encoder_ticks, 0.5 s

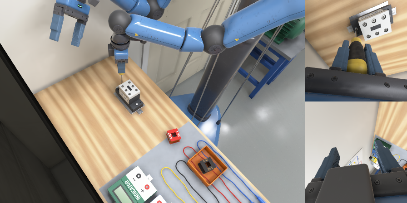R joints 20 20 116 33 -97 77, 611 -275 378, 66 34 -66, -70 -2 -71, 76. L joints -50 36 65 0 -100 12, 444 -211 179, 0 0 -100, 61 80 0, 30. Torso joints 840. Base. Camera 834 271 911, -43 -32 -85, -71 70 9
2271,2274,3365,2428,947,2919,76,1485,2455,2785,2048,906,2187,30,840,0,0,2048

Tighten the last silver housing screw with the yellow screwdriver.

2271,2275,3362,2428,947,2918,76,1485,2450,2786,2046,910,1469,0,840,0,0,2048
